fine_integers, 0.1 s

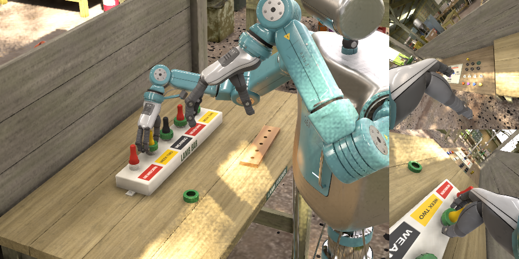R 486 -440 78, -1 -1 -100, 67 74 -1, 52, tips 15 13 124, 24 80 126, 6 80 125. L 458 250 530, 0 0 -100, -100 0 0, 96, tips 15 12 123, 21 -106 124, 4 -106 125. Base. Camera 764 1272 1087, -21 -85 -48, -97 25 -2
48617,-44027,7761,-11228,-29315,138,5229,1464,1289,12439,2389,8032,12567,616,8003,12489,45831,25015,52974,22214,-22201,55,9600,1519,1200,12309,2118,-10566,12424,410,-10620,12530,0,0,0

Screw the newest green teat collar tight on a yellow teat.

48659,-44210,7961,-7049,-30638,-44,5239,1474,1233,12437,2387,8087,12567,613,7993,12487,45840,25039,52982,22209,-22199,53,9600,1519,1199,12309,2118,-10566,12424,410,-10620,12530,7,8,1
